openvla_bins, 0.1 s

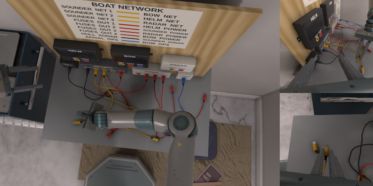R -290 113 1199, -52 1 85, 32 -92 21, 15. L -463 -72 1041, 76 -15 64, 35 92 -20, 77. Base. Camera 1271, 0 -21 -98

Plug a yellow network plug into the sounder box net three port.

138 115 128 127 135 153 0 128 128 128 128 128 128 154 128 128 128
